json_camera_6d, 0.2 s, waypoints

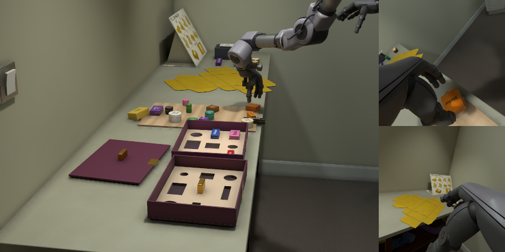R 655 -425 2228, -56 76 33, -43 -61 66, 96, tips 15 -12 123, 26 105 124, 5 106 125, -16 106 122, -40 102 103. L 259 -117 2174, 0 95 32, -54 28 -80, 58, tips 14 -10 125, 24 -83 125, 5 -83 125, -11 -40 66, -27 -38 59. Base. Camera 676, 0 -94 -33
{"right": {"position": [0.655, -0.425, 2.228], "rotation": [-0.708, -0.230, -0.668, -0.428, -0.612, 0.665], "gripper": 0.096, "thumb": [0.015, -0.012, 0.123], "index": [0.026, 0.105, 0.124], "middle": [0.005, 0.106, 0.125], "ring": [-0.016, 0.106, 0.122], "little": [-0.040, 0.102, 0.103]}, "left": {"position": [0.259, -0.117, 2.174], "rotation": [0.845, 0.172, -0.507, -0.535, 0.275, -0.799], "gripper": 0.058, "thumb": [0.014, -0.010, 0.125], "index": [0.024, -0.083, 0.125], "middle": [0.005, -0.083, 0.125], "ring": [-0.011, -0.040, 0.066], "little": [-0.027, -0.038, 0.059]}, "base": [0.000, 0.000, 0.000]}

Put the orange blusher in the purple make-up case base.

{"right": {"position": [0.655, -0.425, 2.228], "rotation": [-0.707, -0.231, -0.668, -0.429, -0.612, 0.665], "gripper": 0.096, "thumb": [0.015, -0.012, 0.123], "index": [0.026, 0.105, 0.124], "middle": [0.005, 0.106, 0.125], "ring": [-0.016, 0.106, 0.122], "little": [-0.040, 0.102, 0.103]}, "left": {"position": [0.259, -0.115, 2.175], "rotation": [0.844, 0.174, -0.507, -0.536, 0.275, -0.798], "gripper": 0.058, "thumb": [0.015, -0.010, 0.125], "index": [0.024, -0.083, 0.125], "middle": [0.005, -0.083, 0.125], "ring": [-0.011, -0.040, 0.065], "little": [-0.027, -0.038, 0.059]}, "base": [0.000, 0.000, 0.000]}
